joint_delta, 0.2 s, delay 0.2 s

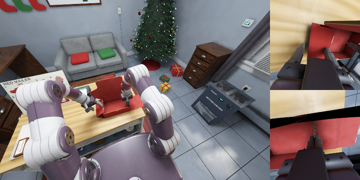R joints -9 33 26 91 -1 25 10, 473 -125 835, 6 0 -100, 0 -100 0, 7. L joints 2 37 11 100 32 35 -31, 481 133 885, 4 -31 -95, -5 -95 31, 70. Torso joints 674. Base. Head -21 49. Camera 15 -27 1546, 61 -23 -76, -36 -93 0

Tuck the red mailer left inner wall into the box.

R508529509485501479491499 L549522544477687547291500 B500500500
